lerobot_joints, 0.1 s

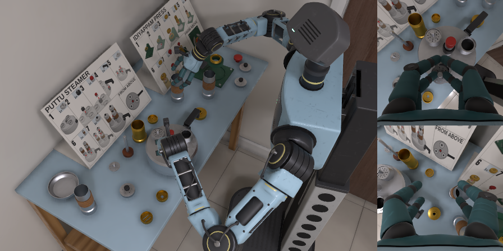R joints 45 61 -48 124 53 -74 128, 511 -204 961, 54 16 -83, 28 -96 0, 65, tips 19 -41 131, 19 41 131, -19 41 131, -19 -41 131. L joints 34 50 -43 121 67 -69 80, 461 95 923, 29 -53 -80, -88 -47 0, 0, tips 19 8 130, 19 -6 131, -19 -12 131, -19 12 131. Torso joints 694. Base. Camera 187 820 2022, 16 -59 -79, -96 -26 0
{"right_j1.pos": 45.2, "right_j2.pos": 60.9, "right_j3.pos": -48.0, "right_j4.pos": 124.5, "right_j5.pos": 52.8, "right_j6.pos": -74.5, "right_j7.pos": 128.4, "right_grip.pos": 58, "right_thumb_x.pos": 18.7, "right_thumb_y.pos": -40.8, "right_thumb_z.pos": 130.8, "right_index_x.pos": 18.6, "right_index_y.pos": 40.6, "right_index_z.pos": 131.4, "right_middle_x.pos": -18.6, "right_middle_y.pos": 40.7, "right_middle_z.pos": 131.2, "right_ring_x.pos": -18.6, "right_ring_y.pos": -40.7, "right_ring_z.pos": 130.9, "left_j1.pos": 34.4, "left_j2.pos": 49.7, "left_j3.pos": -43.0, "left_j4.pos": 120.7, "left_j5.pos": 66.7, "left_j6.pos": -68.6, "left_j7.pos": 80.4, "left_grip.pos": 0, "left_thumb_x.pos": 18.6, "left_thumb_y.pos": 7.6, "left_thumb_z.pos": 130.3, "left_index_x.pos": 18.6, "left_index_y.pos": -5.5, "left_index_z.pos": 130.6, "left_middle_x.pos": -18.6, "left_middle_y.pos": -11.9, "left_middle_z.pos": 131.2, "left_ring_x.pos": -18.6, "left_ring_y.pos": 12.2, "left_ring_z.pos": 131.1, "t1.pos": 693.6, "forward.pos": 0.0, "left.pos": 0.0, "turn_left.pos": 0.0}

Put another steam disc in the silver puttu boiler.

{"right_j1.pos": 45.2, "right_j2.pos": 61.0, "right_j3.pos": -48.0, "right_j4.pos": 124.5, "right_j5.pos": 52.9, "right_j6.pos": -74.4, "right_j7.pos": 128.4, "right_grip.pos": 58, "right_thumb_x.pos": 18.7, "right_thumb_y.pos": -40.9, "right_thumb_z.pos": 131.2, "right_index_x.pos": 18.6, "right_index_y.pos": 40.6, "right_index_z.pos": 131.4, "right_middle_x.pos": -18.6, "right_middle_y.pos": 40.7, "right_middle_z.pos": 131.2, "right_ring_x.pos": -18.6, "right_ring_y.pos": -41.1, "right_ring_z.pos": 131.4, "left_j1.pos": 34.3, "left_j2.pos": 47.5, "left_j3.pos": -44.6, "left_j4.pos": 119.9, "left_j5.pos": 64.8, "left_j6.pos": -68.2, "left_j7.pos": 80.3, "left_grip.pos": 0, "left_thumb_x.pos": 18.6, "left_thumb_y.pos": 6.4, "left_thumb_z.pos": 129.3, "left_index_x.pos": 18.6, "left_index_y.pos": -2.5, "left_index_z.pos": 128.7, "left_middle_x.pos": -18.6, "left_middle_y.pos": -5.3, "left_middle_z.pos": 128.7, "left_ring_x.pos": -18.6, "left_ring_y.pos": 5.9, "left_ring_z.pos": 128.6, "t1.pos": 693.6, "forward.pos": 0.0, "left.pos": 0.0, "turn_left.pos": 0.0}
